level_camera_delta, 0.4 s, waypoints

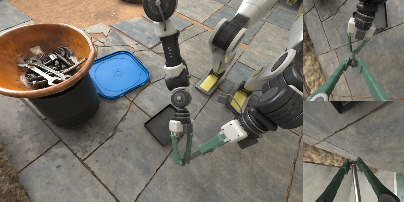R 177 633 138, 6 53 -84, 91 33 27, 23. L 225 490 147, -32 94 -9, 88 33 34, 23. Camera 747, 7 83 55, 100 -8 0

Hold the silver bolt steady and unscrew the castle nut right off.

R500499499500500500478 L500500500500501499478
